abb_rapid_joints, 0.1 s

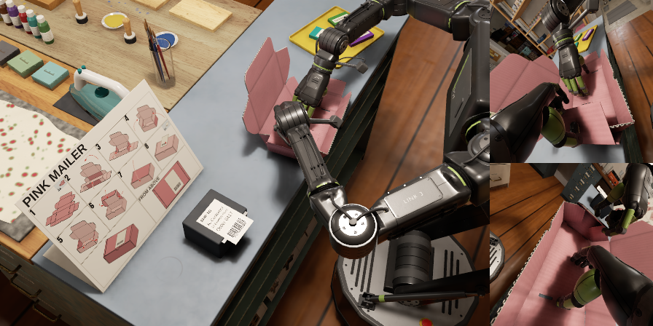R joints 69 44 -80 108 78 -57 -15, 444 -86 879, 5 -7 -100, 27 96 -6, 81, tips 15 -1 125, 21 95 125, 4 95 125, -12 95 122, -28 96 107. L joints 73 41 -76 101 95 -54 -24, 470 51 942, 2 -12 -99, -23 96 -12, 26, tips 17 -19 106, 16 -77 108, 6 -44 74, -10 -41 66, -21 -39 60. Torso joints 410. Base. Camera 341 942 1955, 18 -59 -79, -96 -28 -1
T_ROB_R: MoveAbsJ [69.0,44.0,-79.6,107.8,78.4,-56.7,-14.6], vmax, fine, tool0;
T_ROB_R: g_MoveTo 80.6;
T_ROB_R: Set_thumb [15.3,-0.7,124.6];
T_ROB_R: Set_index [21.2,95.2,124.8];
T_ROB_R: Set_middle [3.9,94.7,125.0];
T_ROB_R: Set_ring [-12.2,95.2,121.7];
T_ROB_R: Set_little [-27.8,95.6,106.8];
T_ROB_L: MoveAbsJ [73.0,41.4,-75.5,100.8,95.0,-54.0,-23.9], vmax, fine, tool0;
T_ROB_L: g_MoveTo 26.1;
T_ROB_L: Set_thumb [16.6,-19.2,105.7];
T_ROB_L: Set_index [16.1,-76.8,107.6];
T_ROB_L: Set_middle [6.1,-43.7,74.1];
T_ROB_L: Set_ring [-9.6,-40.5,65.9];
T_ROB_L: Set_little [-21.4,-39.1,59.5];
Set_torso [409.8];
Set_base [0.0,0.0,0.0];

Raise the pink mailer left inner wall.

T_ROB_R: MoveAbsJ [68.9,42.8,-81.2,106.7,77.0,-58.6,-14.0], vmax, fine, tool0;
T_ROB_R: g_MoveTo 79.2;
T_ROB_R: Set_thumb [15.5,-1.0,124.5];
T_ROB_R: Set_index [22.8,91.4,126.0];
T_ROB_R: Set_middle [4.0,93.9,125.1];
T_ROB_R: Set_ring [-12.3,95.3,121.7];
T_ROB_R: Set_little [-28.0,95.4,106.3];
T_ROB_L: MoveAbsJ [72.1,46.1,-73.9,99.9,99.6,-55.5,-30.3], vmax, fine, tool0;
T_ROB_L: g_MoveTo 25.9;
T_ROB_L: Set_thumb [16.5,-18.4,105.4];
T_ROB_L: Set_index [16.1,-76.7,108.1];
T_ROB_L: Set_middle [6.1,-43.6,74.1];
T_ROB_L: Set_ring [-9.7,-40.4,65.8];
T_ROB_L: Set_little [-21.1,-39.4,59.6];
Set_base [0.0,0.2,0.0];
